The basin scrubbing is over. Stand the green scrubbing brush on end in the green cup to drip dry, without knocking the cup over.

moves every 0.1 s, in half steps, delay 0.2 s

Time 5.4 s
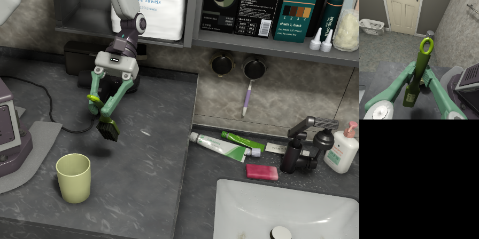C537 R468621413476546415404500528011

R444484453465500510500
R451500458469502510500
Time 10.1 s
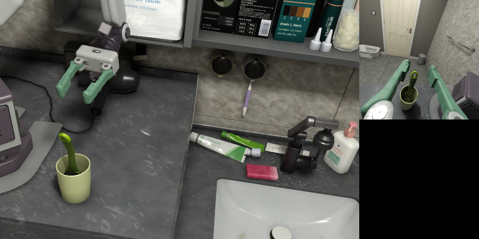C537 R459612414473518405404500528042

hold
hold
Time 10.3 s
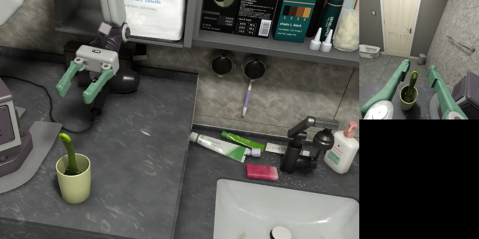C537 R459612414473518405404500528042

hold
hold
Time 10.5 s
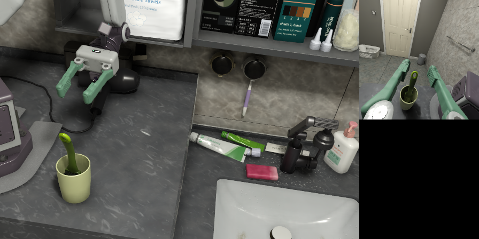C537 R459612414473518405404500528042

done
